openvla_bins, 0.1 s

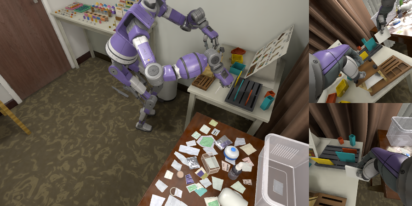R 396 -117 1024, 17 25 95, 71 65 -29, 2, tips 15 37 124, 24 53 125, 6 55 125, -10 43 56. L 368 -362 1183, 16 75 64, -70 -37 61, 26, tips 15 -26 124, 24 -67 125, 6 -67 125, -10 -41 66. Base. Camera 1590, -3 -68 -74

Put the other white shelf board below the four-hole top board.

123 131 135 117 136 123 2 128 128 128 128 128 128 128 128 128 128 128 128 128 128 128 128 128 128 68 128 128 128 128 128 128 128 128 128 128 128 128 128 128 128
